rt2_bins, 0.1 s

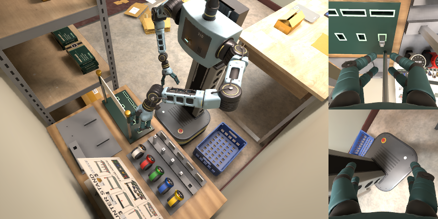R 63 -168 562, 6 61 -79, 63 -64 -45, 112, tips 19 -66 131, 19 66 131, -19 66 131, -19 -66 131. L 606 161 953, 44 -3 -90, 5 100 -1, 26, tips 18 21 131, 19 -21 131, -19 -19 131, -19 20 131. Base. Camera 860 562 1880, -39 -36 -85, -78 62 9

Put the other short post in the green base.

0 128 128 128 128 128 128 0 128 128 128 128 128 128 128 128 128 128 128 128 125 143 136 129 129 130 194 128 128 128 128 128 128 128 128 128 128 128 128 128 128 128
